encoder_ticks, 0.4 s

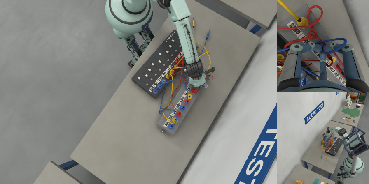R joints 30 35 81 27 47 18, 568 -260 986, 33 12 -94, 42 -91 3, 6, tips 0 -11 131, 8 5 132, -10 7 132. Torso joints 277. Base. Camera 433 -695 2143, -11 17 -98, 84 54 0
2395,2451,2965,2358,2583,2254,6,0,-11,131,8,5,132,-10,7,132,277,0,0,2048

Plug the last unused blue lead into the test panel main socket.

2396,2449,2968,2363,2586,2249,0,0,-2,124,-5,-3,119,5,-3,119,276,0,0,2048
